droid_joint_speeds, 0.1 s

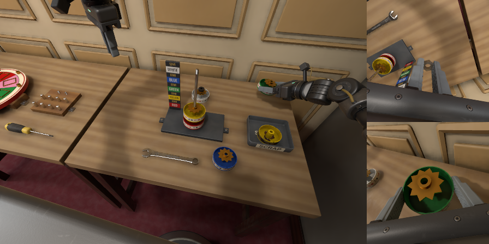R joints 68 25 -61 45 -39 12 -124, 813 -190 83, 60 65 -47, 69 -72 -10, 83. L joints 141 30 -137 90 -75 42 101, 538 344 317, 0 0 -100, 59 80 0, 16. Torso joints 697. Base. Head 15 50. Camera 125 20 568, 62 17 -77, 26 -97 0

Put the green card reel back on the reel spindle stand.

[-0.11, 0.19, 0.23, 0.86, -0.04, -0.55, 0.42, 0.27, 0.00, 0.00, 0.00, 0.00, 0.00, 0.00, 0.00, 1.00, 0.000, 0.000, 0.000, 0.00, 0.00, 0.00]
